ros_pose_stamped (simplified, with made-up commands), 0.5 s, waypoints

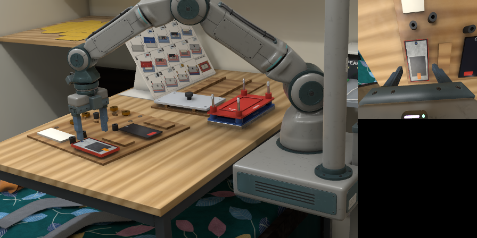R 606 279 910, 0 0 -100, -14 -99 0, 79. Base. Camera -539 1342 1461, 58 -75 -33, -80 -59 -7
pose: {position: {x: 0.6056, y: 0.2794, z: 0.9098}, orientation: {x: -0.998, y: 0.069, z: 0.000, w: 0.000}}
gripper: {position: 0.0788}
base: {forward: 0.0000, left: 0.0000, turn_left: 0.000}

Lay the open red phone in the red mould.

pose: {position: {x: 0.6065, y: 0.2782, z: 0.8711}, orientation: {x: -0.998, y: 0.069, z: 0.000, w: 0.001}}
base: {forward: 0.0002, left: 0.0000, turn_left: 0.000}
